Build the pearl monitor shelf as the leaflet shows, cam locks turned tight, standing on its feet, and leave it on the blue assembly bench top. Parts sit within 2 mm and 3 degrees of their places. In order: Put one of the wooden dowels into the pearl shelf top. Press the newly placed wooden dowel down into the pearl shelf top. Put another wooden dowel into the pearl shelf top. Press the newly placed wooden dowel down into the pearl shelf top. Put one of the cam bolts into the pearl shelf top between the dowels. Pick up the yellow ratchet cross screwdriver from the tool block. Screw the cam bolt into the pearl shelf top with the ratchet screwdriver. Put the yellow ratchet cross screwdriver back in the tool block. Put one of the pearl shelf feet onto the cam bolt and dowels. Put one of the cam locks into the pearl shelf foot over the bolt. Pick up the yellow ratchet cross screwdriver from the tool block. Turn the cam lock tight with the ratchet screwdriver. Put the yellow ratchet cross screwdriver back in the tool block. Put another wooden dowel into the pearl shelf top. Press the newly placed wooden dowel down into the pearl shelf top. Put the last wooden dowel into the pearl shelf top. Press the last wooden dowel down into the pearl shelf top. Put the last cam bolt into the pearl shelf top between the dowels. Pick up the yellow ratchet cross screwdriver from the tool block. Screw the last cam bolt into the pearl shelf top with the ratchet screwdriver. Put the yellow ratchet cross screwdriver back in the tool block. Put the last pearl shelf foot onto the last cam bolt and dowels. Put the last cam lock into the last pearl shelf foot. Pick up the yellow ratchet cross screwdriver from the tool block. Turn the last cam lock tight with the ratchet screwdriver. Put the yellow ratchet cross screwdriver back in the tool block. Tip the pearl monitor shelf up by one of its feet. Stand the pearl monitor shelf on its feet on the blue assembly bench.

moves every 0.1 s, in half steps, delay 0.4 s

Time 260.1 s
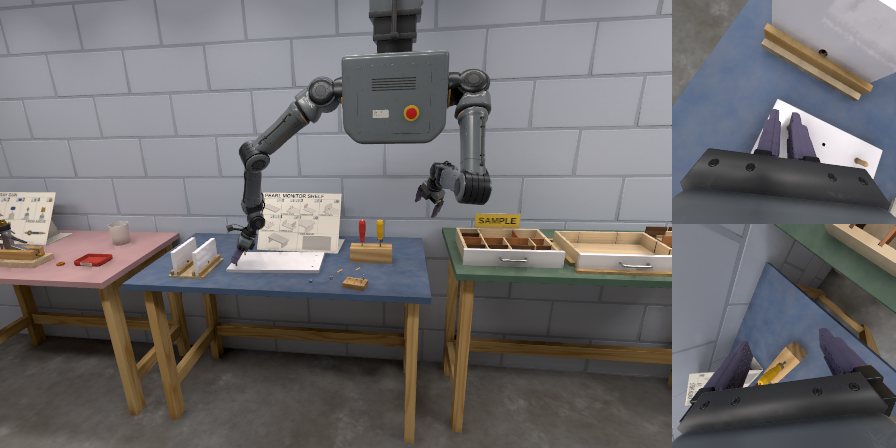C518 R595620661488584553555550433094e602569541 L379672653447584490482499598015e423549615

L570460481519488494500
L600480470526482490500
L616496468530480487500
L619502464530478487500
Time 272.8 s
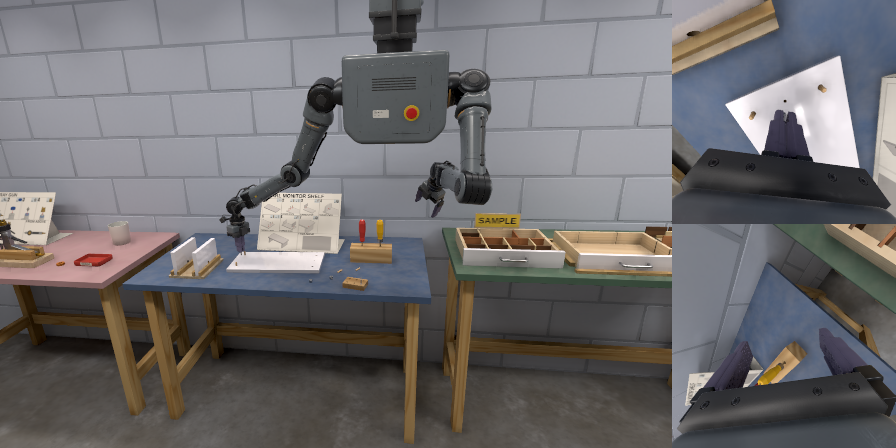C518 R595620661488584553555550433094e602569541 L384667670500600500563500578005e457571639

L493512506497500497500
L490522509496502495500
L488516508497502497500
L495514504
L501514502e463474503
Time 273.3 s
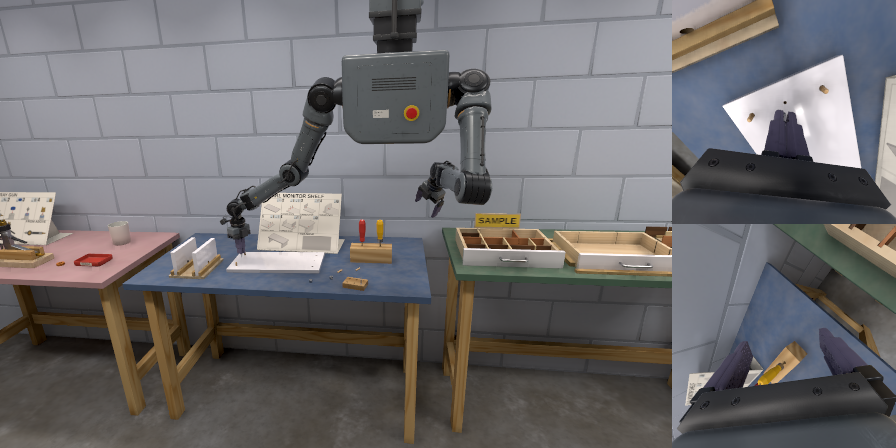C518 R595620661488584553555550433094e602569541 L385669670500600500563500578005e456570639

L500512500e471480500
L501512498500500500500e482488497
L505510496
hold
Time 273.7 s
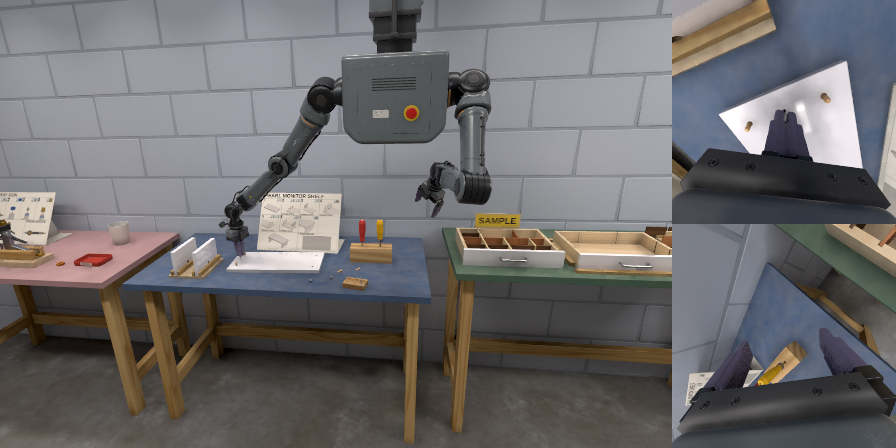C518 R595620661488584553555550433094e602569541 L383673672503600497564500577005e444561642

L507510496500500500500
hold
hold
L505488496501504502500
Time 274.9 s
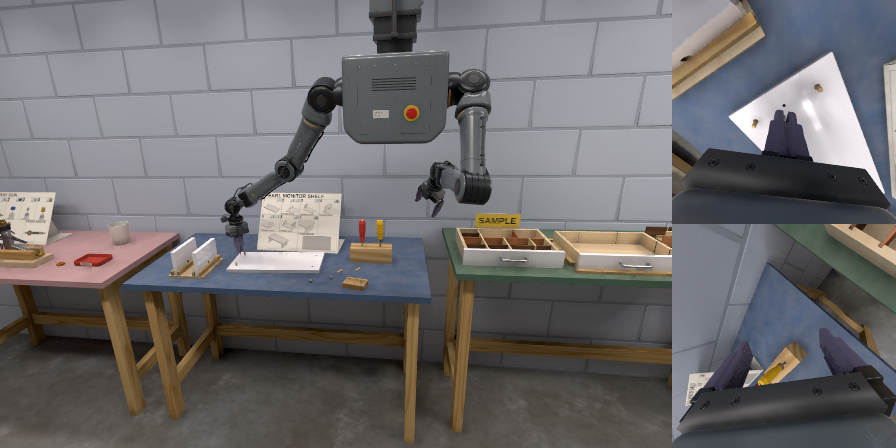C518 R595619661488584553555550433094e602569541 L383666672502600497578500562005e452567642

L499524496500552500500
L500520500500538500500
L500514500500524500500
L499508498500512500500
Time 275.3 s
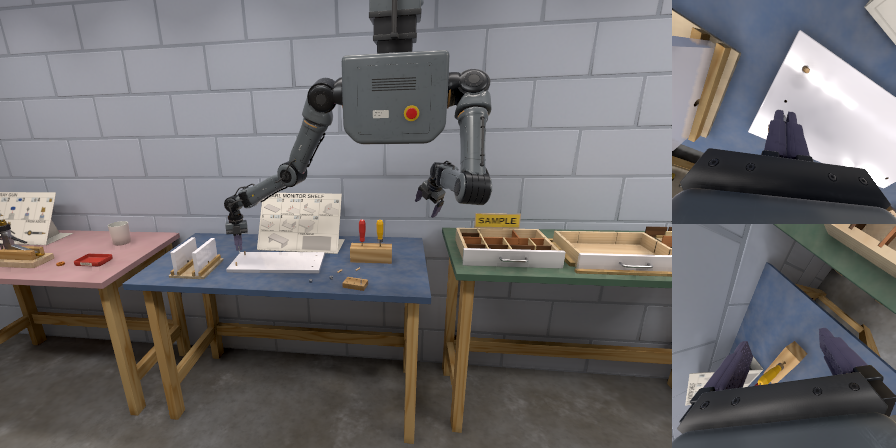C518 R595620661488584553555550433094e602569541 L382665670500600496599501516005e454571636

hold
L500500500
hold
L501500502502500499500
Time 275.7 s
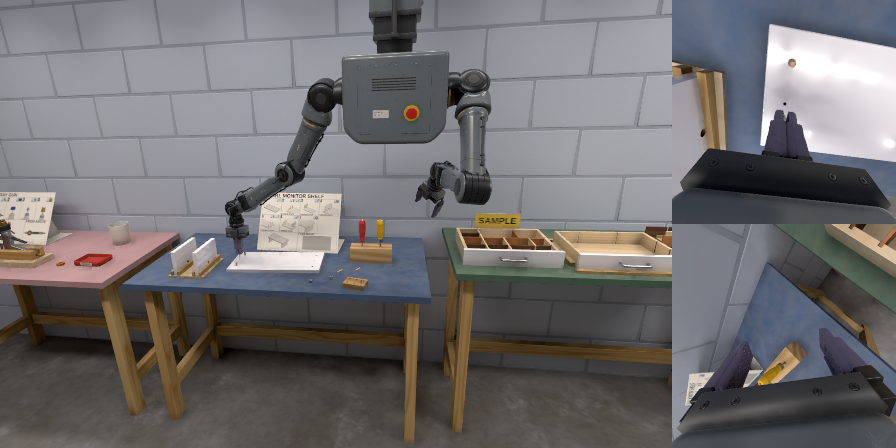C518 R595620661488584553555550433094e602569541 L382670670499600496599501485005e452570634

L500506506510500499500
L502510512518500497500
L502512512518498497500
L500514508514498498500
L499514504510500497500
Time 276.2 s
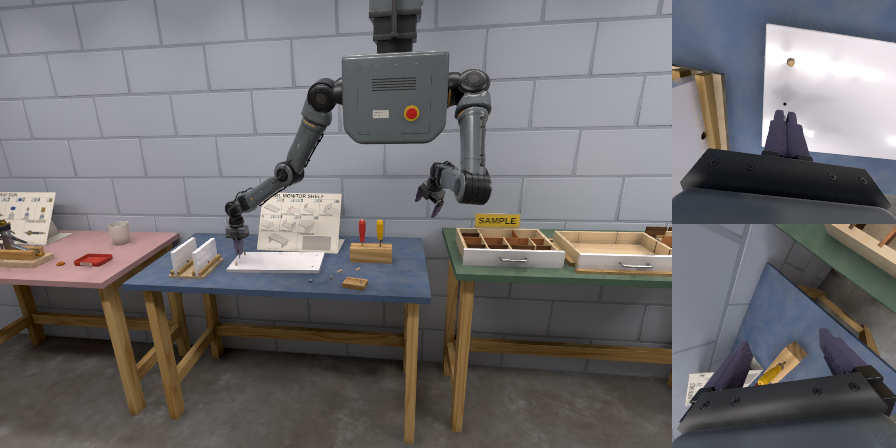C518 R595620661488584553555550433094e602569541 L382670670499600496599500484005e452570634

L501514502
L501508502500500500500
hold
hold
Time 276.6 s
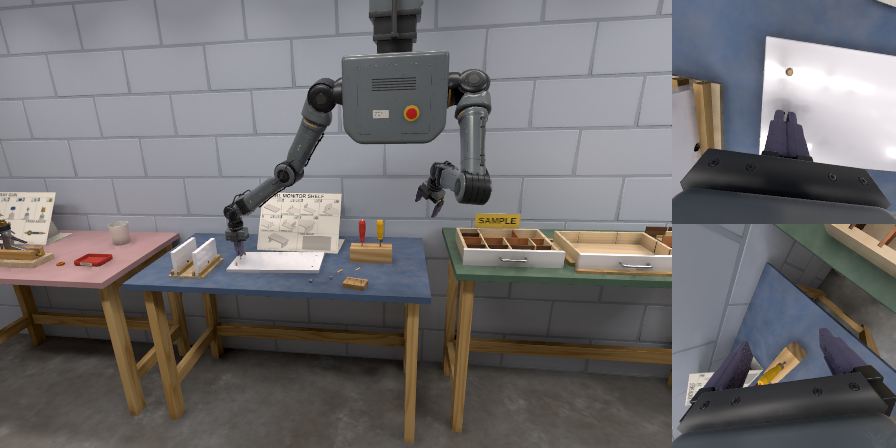C518 R595620661488584553555550433094e602569541 L383673672501600508599500484005e451569634

L500506500501500502500
L500506500501502502500
L500508500501514502500
L500508500501528502500
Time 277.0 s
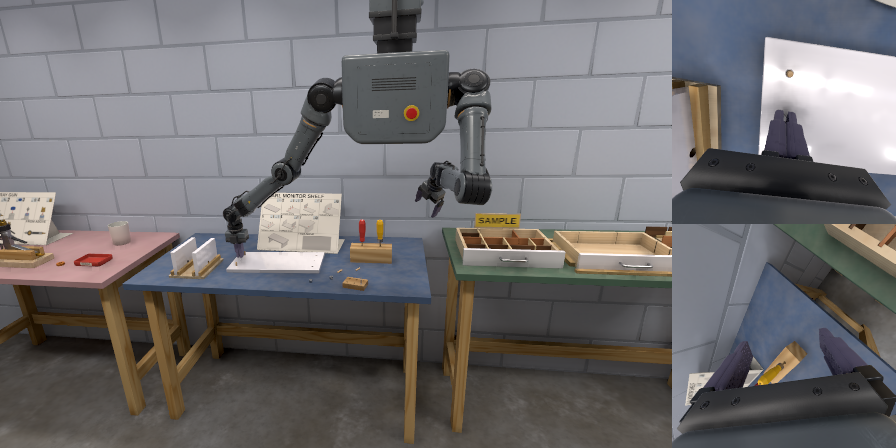C518 R595620661488584553555550433094e602569541 L383674672502600510599499484005e449568635

L500506500501534502500
L500506500501534502500
L499506498501534502500
L499506498501536502500
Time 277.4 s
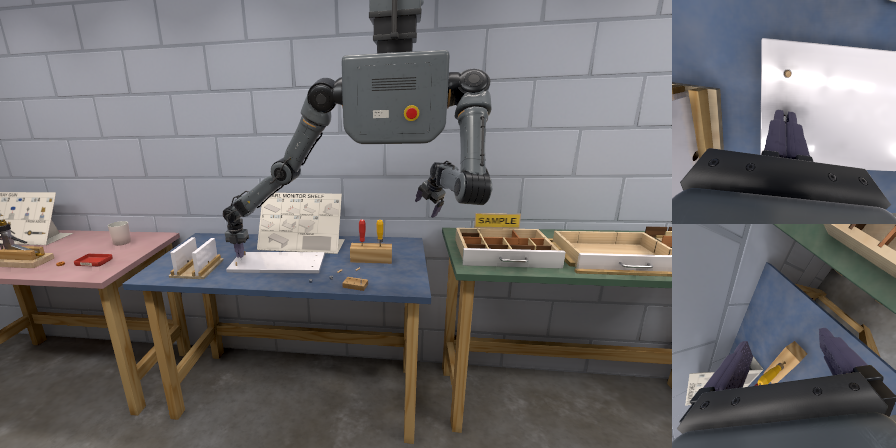C518 R595620661488584553555550433094e602569541 L383674673503600510597499477005e448567635

L499506498501536502500
L499506498501534504500
L499506498501534504500
L501506498499534502500
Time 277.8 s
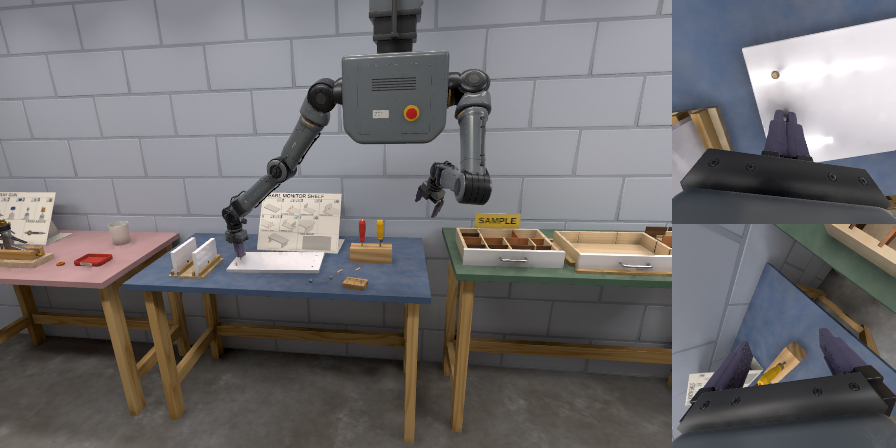C518 R595620661488584553555550433094e602569541 L383674673505599509588500452005e444566634

L499506498499534502500
L499504498501536502500
L501504496501536502500e495488518
L503502495501532502500e497488518
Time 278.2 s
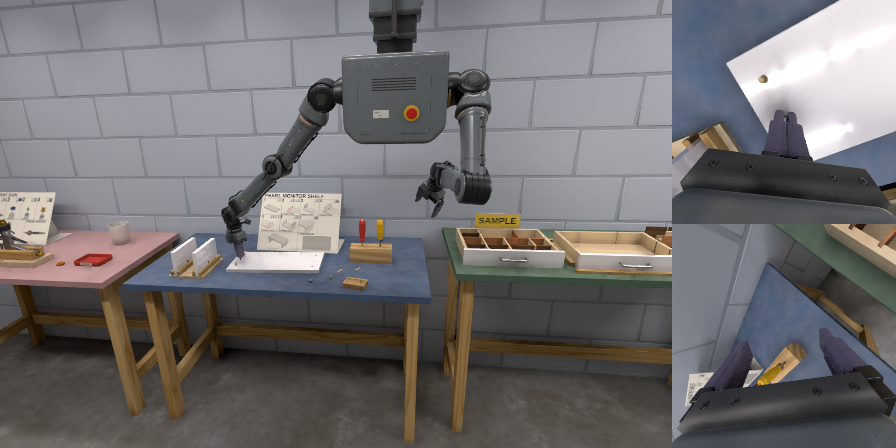C518 R595620661488584553555550433094e602569541 L383674673507599508573500431005e440563634

L505502496498520501500e493488511
hold
hold
hold
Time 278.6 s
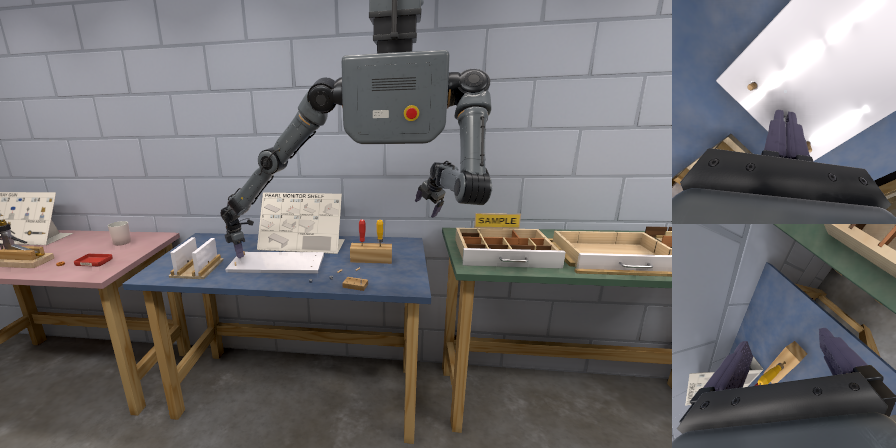C518 R595620661488584553555550433094e602569541 L382675673508600506552501415005e436557638

hold
L506502498499500498519
hold
hold
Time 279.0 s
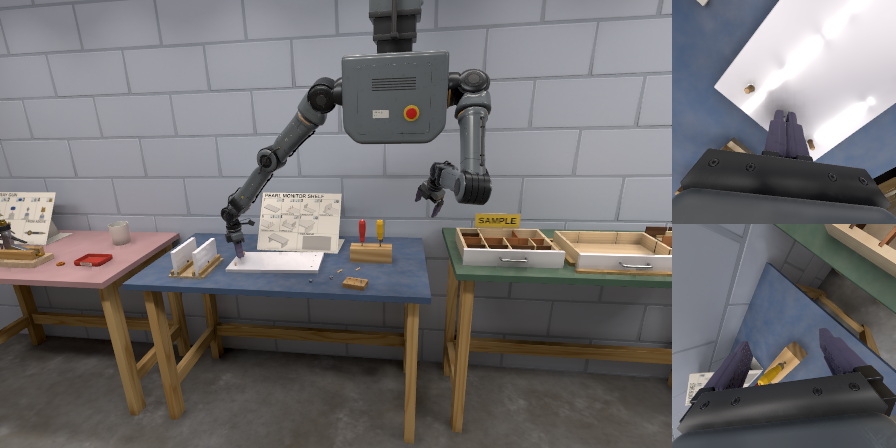C518 R595619661488584553555550433094e602569541 L383675672507600505547501412005e435556639

hold
L498500499
Le498498501
L499496502500500500500e515516495
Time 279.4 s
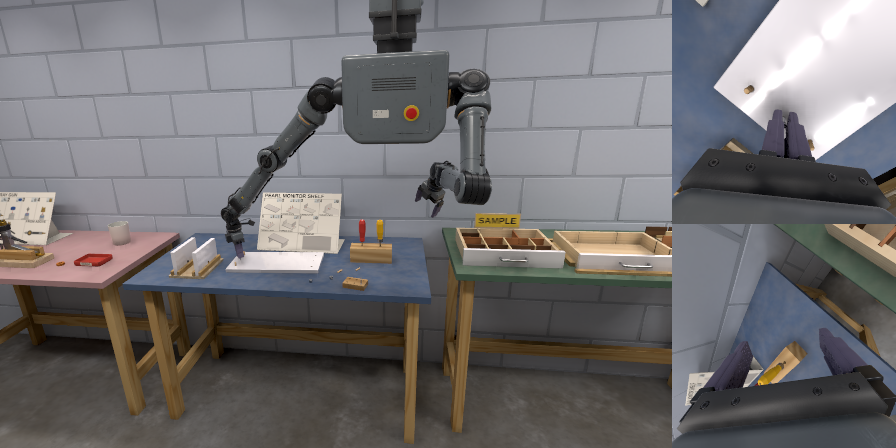C518 R595620661488584553555550433094e602569541 L383675672508600505547501412016e435556639

L497484503e557554481
L503476497
L505476496
L500480500
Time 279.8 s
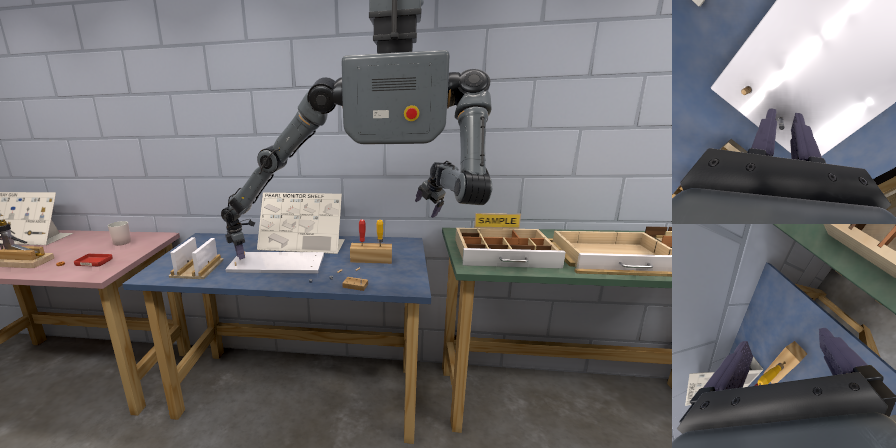C518 R595620661488584553555550433094e602569541 L383675672508600505547501412024e435556639

Le502508485
hold
L499502496500500500526e485496486
L507486504505508503500e507514469
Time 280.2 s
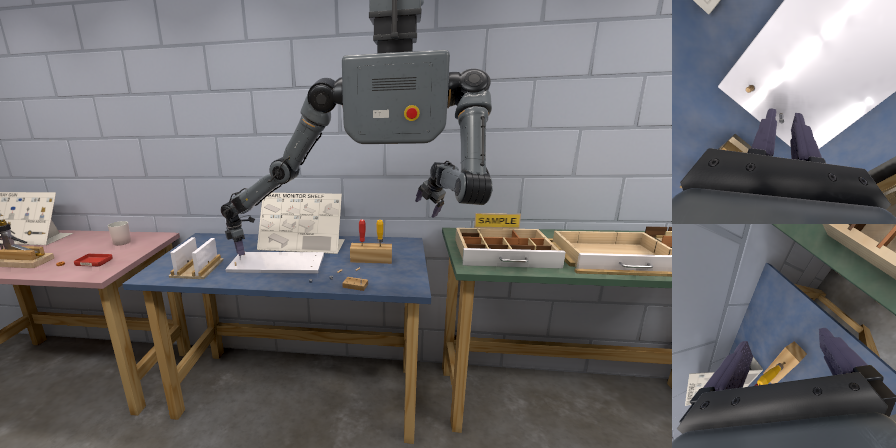C518 R595620661488584553555550433094e602569541 L383670672508600505547501412024e447567635

L519462501508522506500
L537452499511534509500
L554456500515550514500
L569460500516562518500
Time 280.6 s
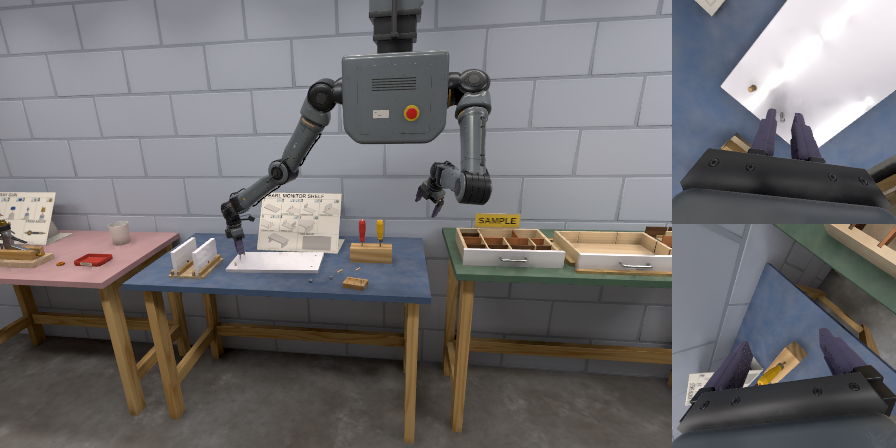C518 R595619661488584553555550433094e602569541 L383669672508600505547501411024e446567632

L582462501516566520500
L588462501513566523500
L592462502511566524500e576514431
L598462500509566522500
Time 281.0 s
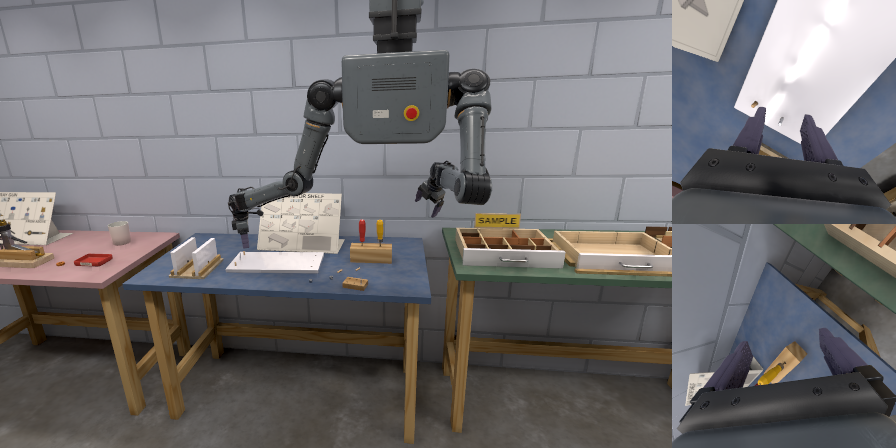C518 R595620661488584553555550433094e602569541 L392659673501599513517513402050e461577622

L604462500505566524500
L611464500503566524500
L615464499501566525500
L615466499499566525500
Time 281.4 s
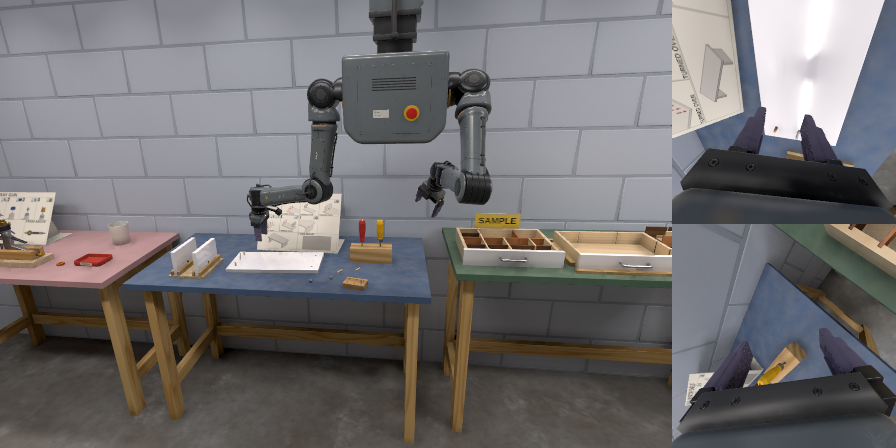C518 R595620661488584553555550433094e602569541 L412650673493597524465520409050e480582608

L615468501497564524500
L617470500495562525500
L619472500492562523500e398450424
L620474497492562521500
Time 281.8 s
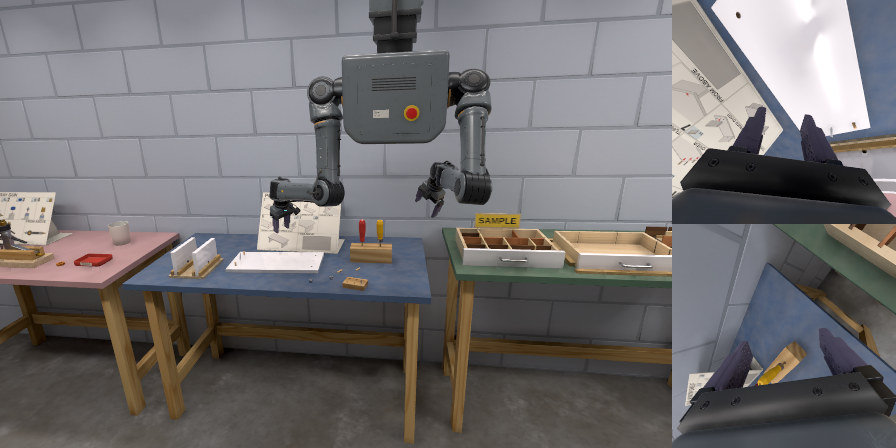C518 R595620661488584553555550433094e602569541 L436642672488595530423510438050e490580587

L618478498491560519500e349460512
L620482497489560518500e362476562
L624484496486562517500e377490612
L622486495484564517500e405498643
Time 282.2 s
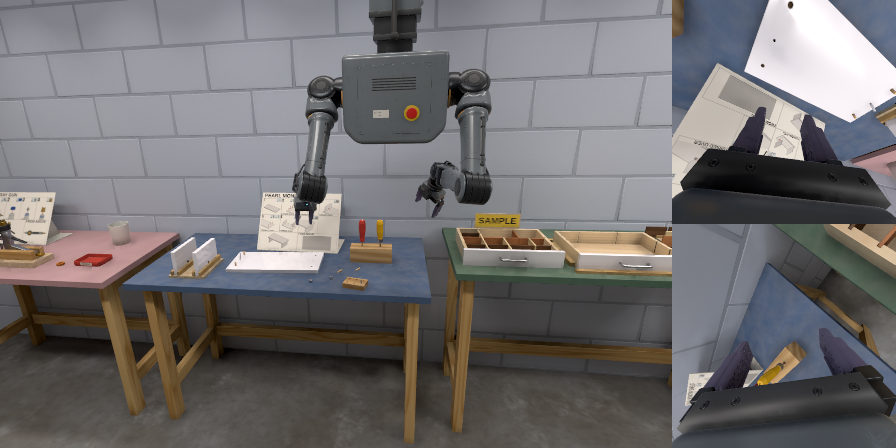C518 R595620660488584553555550433094e602569541 L462635672485594532402491481050e477570567

L617488494482566518500
L617490494481566514500
L618492496481566512500
L615496495479566508500
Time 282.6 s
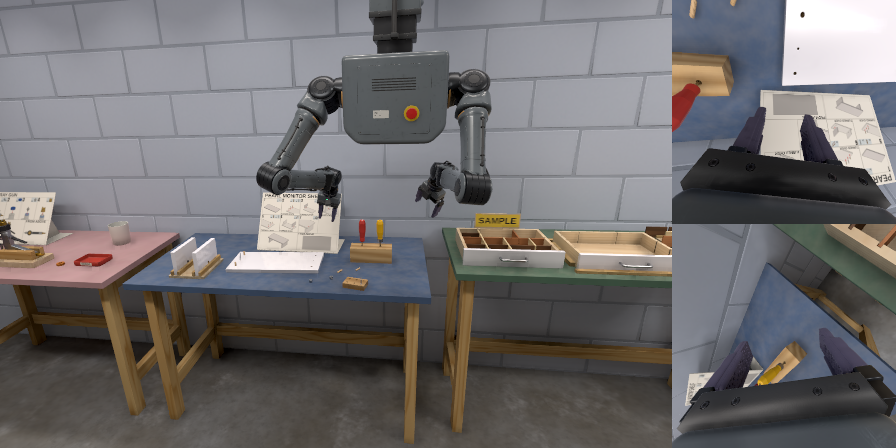C518 R595620661488584553555550433094e602569541 L489631671486594530407477528050e444563580

L608498497479566506500
L601500495478566504500
L593502495477566501500
L582504494479564498500
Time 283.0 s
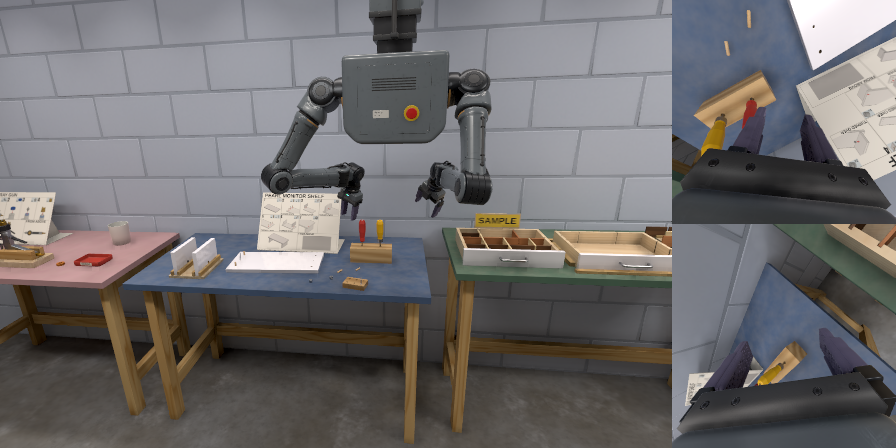C518 R595620661488584553555550433094e602569541 L513629669488597523436475573050e443569604

L569506494480560497500
L553504497484550496500
L537502497488534495500
L522502498493520496500
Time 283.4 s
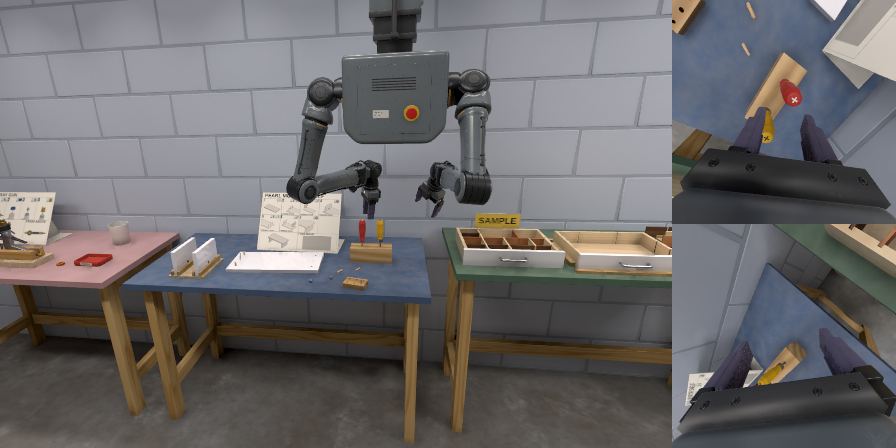C518 R595620661488584553555550433094e602569541 L535629668495599511481488597050e466579603

L508502500498510499500
hold
hold
hold
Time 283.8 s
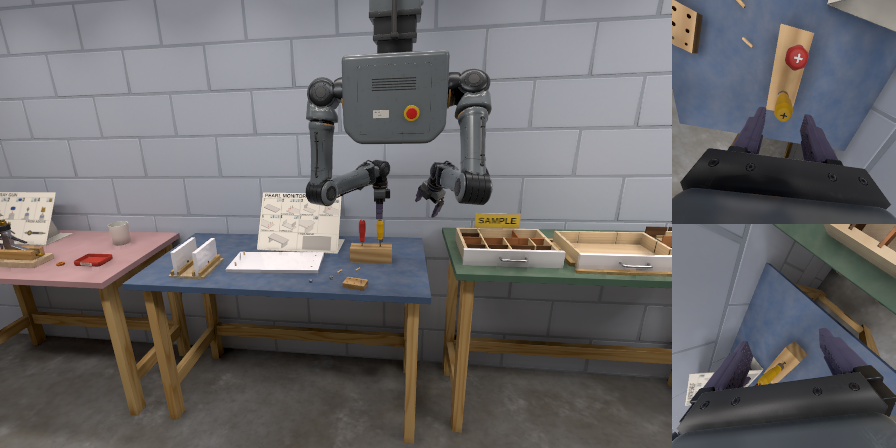C518 R595620661488584553555550433094e602569541 L545630667499600501514499599050e484582600

L500522500
L500544500500498500500
L498564501
L498576501
